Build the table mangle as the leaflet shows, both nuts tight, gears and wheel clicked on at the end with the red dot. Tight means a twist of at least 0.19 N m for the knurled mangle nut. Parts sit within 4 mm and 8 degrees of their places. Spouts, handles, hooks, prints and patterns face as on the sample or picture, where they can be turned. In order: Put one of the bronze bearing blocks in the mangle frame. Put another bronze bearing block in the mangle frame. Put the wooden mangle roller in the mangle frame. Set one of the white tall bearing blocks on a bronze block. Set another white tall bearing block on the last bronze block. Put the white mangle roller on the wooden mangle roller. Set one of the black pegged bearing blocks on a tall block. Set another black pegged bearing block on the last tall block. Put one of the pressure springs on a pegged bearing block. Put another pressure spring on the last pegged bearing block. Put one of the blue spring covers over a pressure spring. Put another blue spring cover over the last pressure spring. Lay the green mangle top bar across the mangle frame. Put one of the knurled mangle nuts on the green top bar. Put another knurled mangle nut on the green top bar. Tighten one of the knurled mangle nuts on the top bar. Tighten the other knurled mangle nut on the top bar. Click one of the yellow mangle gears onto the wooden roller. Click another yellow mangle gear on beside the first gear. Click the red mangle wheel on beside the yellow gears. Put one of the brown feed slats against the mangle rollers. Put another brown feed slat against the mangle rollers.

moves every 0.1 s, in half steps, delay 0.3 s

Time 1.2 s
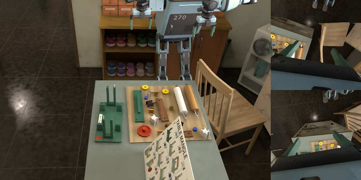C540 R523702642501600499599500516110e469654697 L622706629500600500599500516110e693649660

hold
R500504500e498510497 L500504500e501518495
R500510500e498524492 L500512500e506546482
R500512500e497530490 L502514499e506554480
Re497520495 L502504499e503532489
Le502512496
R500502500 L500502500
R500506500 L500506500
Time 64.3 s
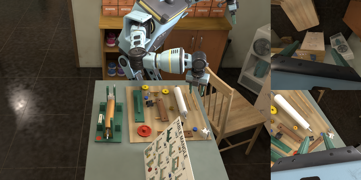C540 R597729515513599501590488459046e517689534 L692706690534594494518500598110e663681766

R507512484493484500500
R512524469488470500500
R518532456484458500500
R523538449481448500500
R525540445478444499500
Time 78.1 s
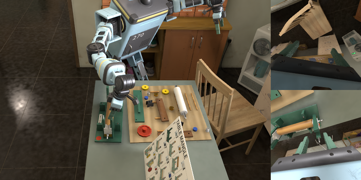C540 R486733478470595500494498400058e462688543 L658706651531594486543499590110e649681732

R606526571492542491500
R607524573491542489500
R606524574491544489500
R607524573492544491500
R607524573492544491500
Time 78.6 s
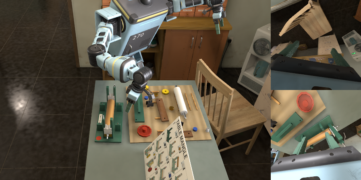C540 R511737495477597501461492408062e464691542 L658706651531594486543499590110e649681732

R607524573492544491500
R607524573494544490500
R606522571494544490500e564512506
R605524572497544490500
R606524574497544490500
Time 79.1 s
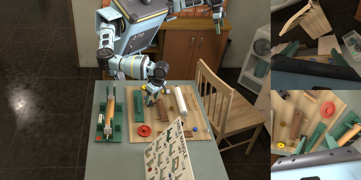C540 R540743515486599501427490432062e476697542 L658706651531594486543499590110e649680732

R603522571497544490500
R605522570497544490500
R592526563497538490500
R575530550498530492500
R550534533497522495500
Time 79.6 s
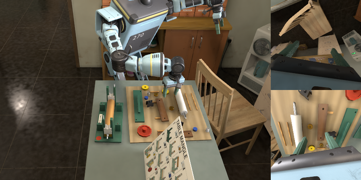C540 R569749535495600502406496467062e495701546 L658706651531594486543499590110e649681732

R528538518498512497500
R511536507
R504526502502502499500
R500516500
R500506500500500500500
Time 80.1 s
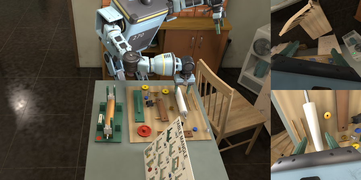C540 R586758547501600500400501492062e509706551 L658706651531594486543499590110e649681732

R500502500
hold
hold
R499508498
R497520499
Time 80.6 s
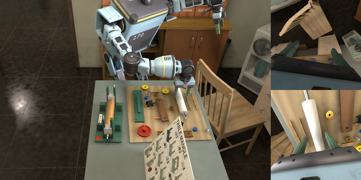C540 R587762547501600501400501493062e509708552 L658706651531594486543500590110e649681732

R498534501
R500542500
R500542500
R500538500
R498528501
R498518501
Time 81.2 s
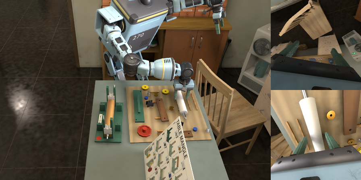C540 R587768547501600501400501493062e509711553 L658706651531594486543499590110e649681732

R500508500
R500506500
hold
hold
R500498500500500500460
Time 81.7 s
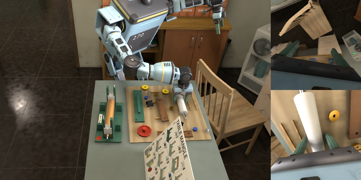C540 R586775547501600501400501493062e509714554 L658706651531594486543499590110e649681732

R500498500500500500460
R500500500500500500460
R500500500500500500460
R500500500500500500490
R500500500500500500490
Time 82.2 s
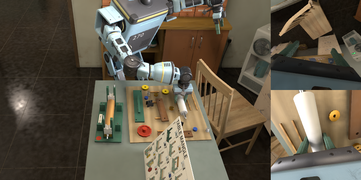C540 R587775547501600500400501493043e509714554 L658706651531594486543499590110e649681732

R500500500500500500490
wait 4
R500488500
R500472500
R495442496
R484418493
R454414481
R421426470500502500500
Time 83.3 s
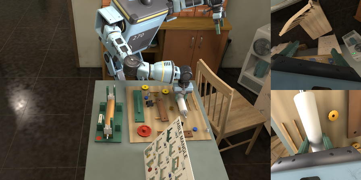C540 R586772547501600501400501493043e509713553 L658706651531594486543499590110e649681732

R399442461500504500500
R391448459500504500500
R387452456500504500500
R385452457501504502500e391472486
R387452456e394470494
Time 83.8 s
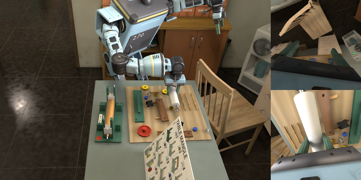C540 R568753540502600500400502495043e493705546 L658706651531594486543500590110e649681732

R387452456500504500500
R387454456
R386452454500504500500
R384452455
R388454458
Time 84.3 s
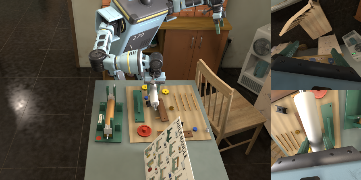C540 R538741528502600500400502498043e465699543 L658706651531594486543500590110e649681732

R387462456499502503500
R384470455499504503500
R382482455
R385492457
R406510464
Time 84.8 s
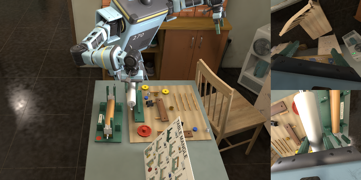C540 R507730516501600499400501500043e441694549 L658706651531594486543500590110e649681732

R430526472
R460548484500500500500
R484564493
R497566499
R501556502
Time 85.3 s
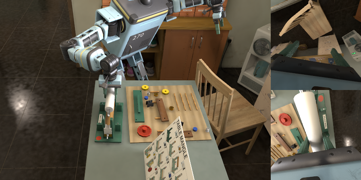C540 R482733506501600499400501501043e425693557 L658706651531594486543500590110e649681732

R501542502
R500532500
R500522500
R501516502
R501510502
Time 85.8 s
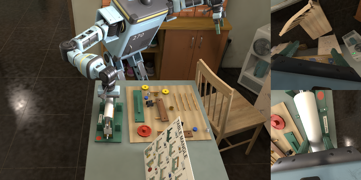C540 R481749506501600499400501500043e423695559 L658706651531594486543499590110e649681732

R501506502
hold
R500498500
hold
hold
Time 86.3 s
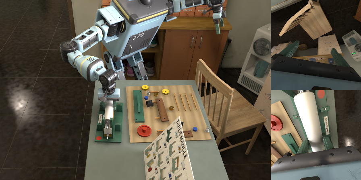C540 R481753506501600499400501501043e423696559 L658706651531594486543499590110e649681732

hold
R501504502
R501512502
R501516502
R500512500e500498500
R500506500e500494500
R500500500
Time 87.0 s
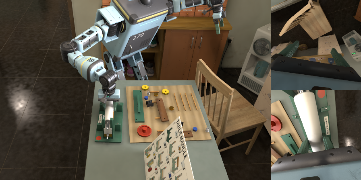C540 R481755506501600499400501501043e424696558 L658706651531594486543499590110e649681732

hold
hold
hold
R500500500500500500510
hold
hold
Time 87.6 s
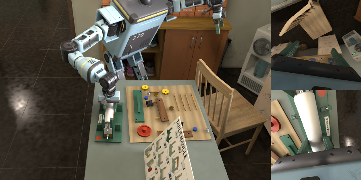C540 R481757506501600500400501501043e424696558 L658706651531594486543499590110e649680732

hold
R498494501
R498484501
R500462500
R503440501
